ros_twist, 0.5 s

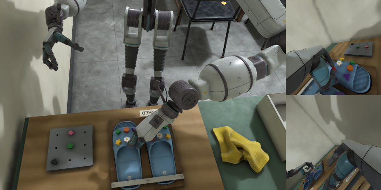R 333 -326 160, 54 81 -25, 84 -53 9, 119, tips 21 -14 152, 30 130 154, 6 130 155. L 662 18 93, 13 -31 -94, -83 49 -27, 5, tips 24 -38 133, 27 -73 136, 9 -55 79. Base. Camera 979 40 875, -56 -2 -83, -10 99 4

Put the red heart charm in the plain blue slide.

right_twist: {linear: {x: 0.000, y: 0.000, z: 0.000}, angular: {x: 0.00, y: 0.00, z: 0.00}}
right_gripper: {position: 0.119}
right_thumb: {thumb_x: 0.000, thumb_y: 0.000, thumb_z: 0.000}
right_index: {index_x: 0.000, index_y: 0.000, index_z: 0.000}
right_middle: {middle_x: 0.000, middle_y: 0.000, middle_z: 0.000}
left_twist: {linear: {x: 0.003, y: -0.006, z: -0.012}, angular: {x: 0.01, y: 0.02, z: 0.02}}
left_gripper: {position: 0.000}
left_thumb: {thumb_x: 0.000, thumb_y: 0.000, thumb_z: 0.000}
left_index: {index_x: 0.000, index_y: 0.000, index_z: 0.000}
left_middle: {middle_x: 0.000, middle_y: 0.000, middle_z: 0.000}
cmd_vel: {linear: {x: 0.000, y: 0.000}, angular: {z: 0.000}}
